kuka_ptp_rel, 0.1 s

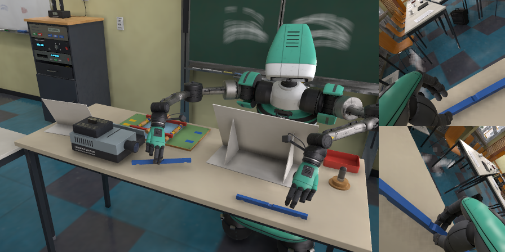R joints 108 53 -84 62 97 -57 -32, 726 -366 35, 12 -13 -98, 81 58 2, 9, tips 15 34 124, 24 58 126, 6 58 125, -10 43 56, -22 42 51. L joints 125 41 -109 79 83 -52 51, 722 188 51, 1 -16 -99, -100 -8 0, 28, tips 15 -25 125, 23 -68 125, 6 -68 125, -10 -40 66, -22 -39 59. Torso joints 112. Base. Camera 1638 300 715, -79 -44 -42, -50 87 2

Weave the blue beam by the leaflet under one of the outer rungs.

R: PTP_REL {A1 -0.68, A2 0.08, A3 -0.10, A4 0.09, A5 0.04, A6 0.70, A7 -0.15}
R: GRIP(0.0)
L: PTP_REL {A1 -0.08, A2 -0.08, A3 -1.72, A4 0.27, A5 -0.19, A6 1.65, A7 0.77}
L: GRIP(27.8)
